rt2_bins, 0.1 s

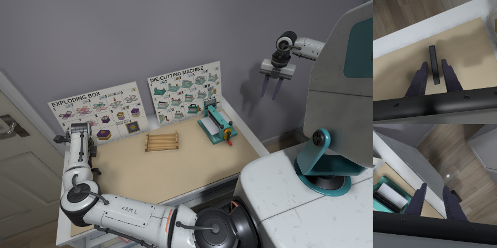R 539 -260 199, 1 0 -100, -74 -67 -1, 40. L 523 629 52, 5 30 -95, 98 -18 0, 34. Base. Camera -36 302 784, 67 -17 -73, -31 -95 -6

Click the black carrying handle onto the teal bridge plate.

0 128 128 128 128 128 128 175 128 128 127 128 128 128 188 128 128 128
